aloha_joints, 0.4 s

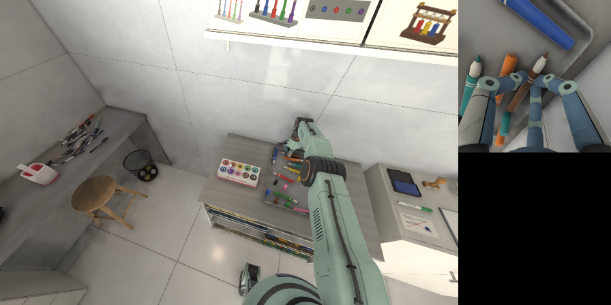R joints -5 82 24 -1 63 5, 717 57 22, 10 0 -100, 100 1 10, 7, tips 0 -20 147, 6 5 146, -5 5 147. Torso joints 302. Base. Camera 41 233 787, 58 19 -79, 31 -95 0
[-0.080, 1.436, 0.411, -0.021, 1.093, 0.082, 0.05, 0.000, -0.020, 0.147, 0.006, 0.005, 0.146, -0.005, 0.005, 0.147, 0.302, 0.000, 0.000, 0.000]

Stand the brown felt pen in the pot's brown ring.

[-0.067, 1.361, 0.501, 0.060, 1.112, 0.008, 0.05, 0.000, -0.001, 0.138, -0.014, -0.008, 0.131, 0.015, -0.009, 0.130, 0.302, 0.000, 0.000, 0.000]
